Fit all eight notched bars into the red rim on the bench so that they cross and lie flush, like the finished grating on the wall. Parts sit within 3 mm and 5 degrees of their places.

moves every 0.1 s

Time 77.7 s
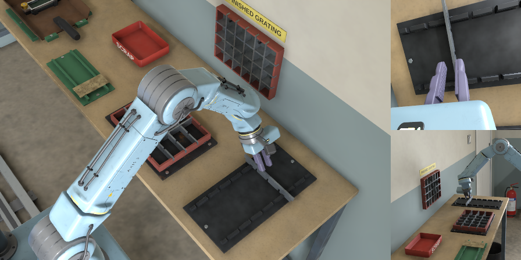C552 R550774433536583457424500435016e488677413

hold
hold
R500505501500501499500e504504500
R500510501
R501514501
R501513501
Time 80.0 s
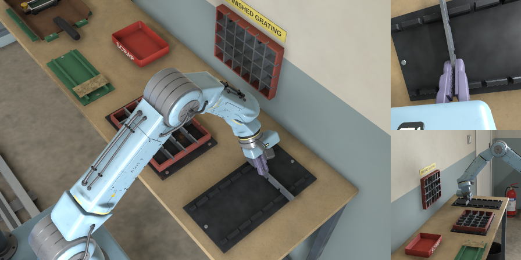C552 R551778434536582456423500436004e491681415

R496469502500497500500
R490470504500493500500
R483478506500487500500
R478488508500483500500
R476492509500482500500
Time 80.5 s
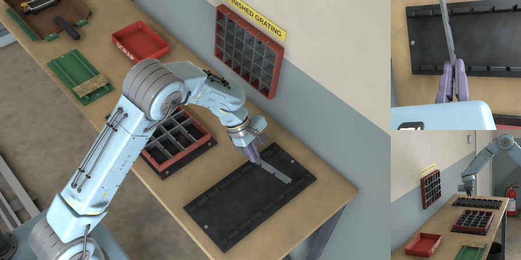C552 R543767437545582465439501421004e482670410

R475495510500482500500
R475498510500482500500
R474499509500482500500
R474499509500482500500
R474499510500482500500
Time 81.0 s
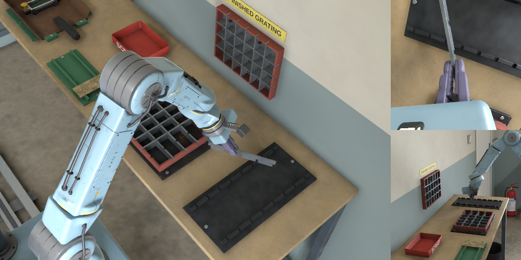C552 R529766442554582483469500405004e472663407

R474500510500481500500
R474500510500481500500
R474500510500481500500
R473500510500482500500
R474499510500482500500
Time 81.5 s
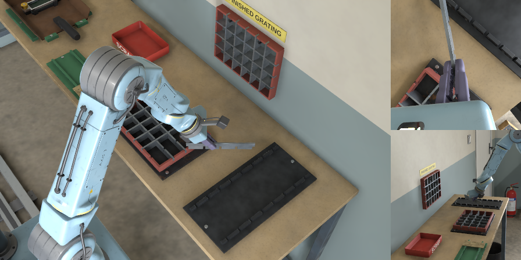C552 R514766448557582503504500400004e464658405

R474499510500482500500
R473500509500482500500
R473500510500481500500
R473500510500481500500
R473502510500482500500
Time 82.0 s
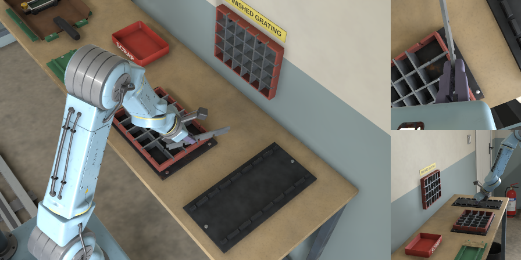C552 R501766453553582520536500407004e458654403

R473503510500482500500
R474505509500482501500
R474508508500483501500
R479510507501487500500
R485511505501493500500
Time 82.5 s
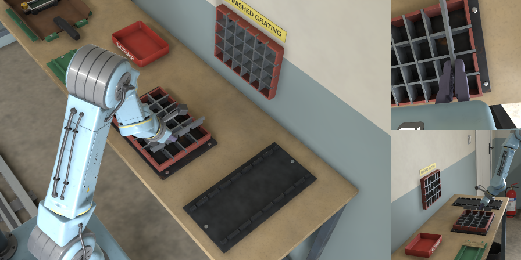C552 R486770458544582537564500423004e458655403

R493510503500498500500
R497507501
R499503500
R500501499
hold
